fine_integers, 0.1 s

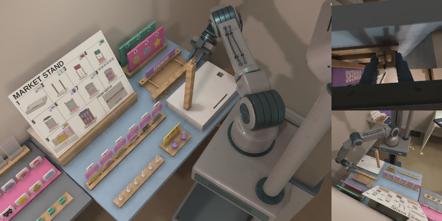R 482 -316 22, 9 81 -58, -99 12 0, 28. Base. Camera -18 664 1218, 31 -47 -83, -83 -56 1
48231,-31574,2156,-15329,17247,7983,2783,0,0,0

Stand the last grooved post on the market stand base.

48235,-31564,2164,-15357,17251,7937,46,-3,0,-1
